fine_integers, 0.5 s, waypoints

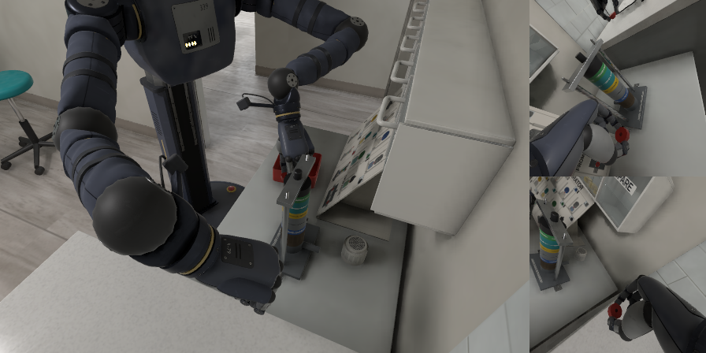R 693 -335 239, -1 0 -100, 63 78 0, 11, tips 15 29 124, 15 65 125, 7 45 63, -10 43 56, -22 41 51. L 480 -25 126, 0 0 -100, -89 46 0, 12, tips 16 -27 124, 15 -64 126, 7 -45 63, -11 -43 56, -22 -42 51. Camera 865 -474 661, -53 51 -68, 69 72 0
69309,-33537,23922,-10407,-29499,-7,1068,1493,2905,12380,1503,6479,12485,684,4465,6283,-1010,4294,5567,-2184,4148,5063,47967,-2459,12571,-16277,26867,-22,1237,1642,-2673,12419,1507,-6365,12571,686,-4454,6289,-1051,-4340,5552,-2210,-4186,5070

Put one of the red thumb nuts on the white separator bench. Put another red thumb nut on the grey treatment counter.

70995,-36582,18845,-11339,-29242,41,0,1636,4165,12058,1687,5212,12124,681,4420,6309,-1024,4321,5558,-2143,4148,5053,47591,-1012,3287,-16289,26853,-31,0,1642,-4173,12019,1791,-4755,12081,682,-4408,6319,-1074,-4374,5529,-2167,-4181,5067
